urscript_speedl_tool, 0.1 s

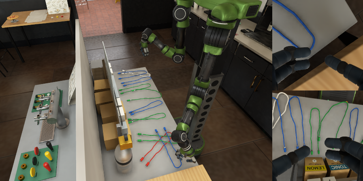R 63 877 1505, 5 98 -18, 43 -18 -88, 23, tips 0 -21 129, 12 20 130, -12 20 131. L 304 1144 577, 0 100 0, 85 0 -52, 23, tips 0 21 130, 12 -19 131, -12 -20 131. Base. Camera 1229, -1 66 75, 100 2 0

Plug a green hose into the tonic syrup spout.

speedl(in_tool([0.000, 0.000, 0.000, 0.00, 0.00, 0.00]), a=5) # right
rq_move(208) # right
set_thumb([0.000, 0.000, 0.000]) # right
set_index([0.000, 0.000, 0.000]) # right
set_middle([0.000, 0.000, 0.000]) # right
speedl(in_tool([0.014, -0.041, 0.122, -0.02, 0.05, -0.44]), a=5) # left
rq_move(209) # left
set_thumb([0.000, 0.000, 0.000]) # left
set_index([0.000, 0.000, 0.000]) # left
set_middle([0.000, 0.000, 0.000]) # left
set_base([0.000, 0.000, 0.00])
